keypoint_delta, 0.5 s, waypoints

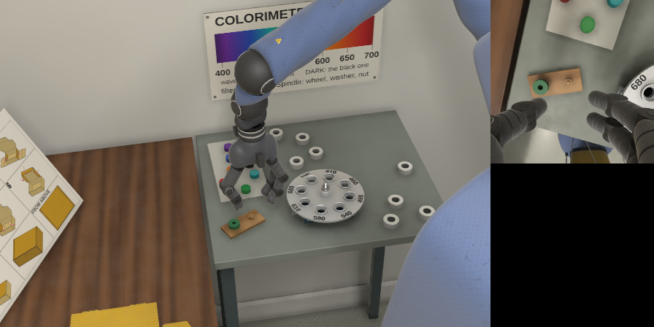R -34 1133 1242, 1 100 0, 92 -1 38, 51, tips 0 -44 177, 15 30 178, -15 30 178. Camera 1226, -3 64 77, 100 5 0

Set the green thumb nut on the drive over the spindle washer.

R454527486520500501475501501t500513499i500492499m500491499
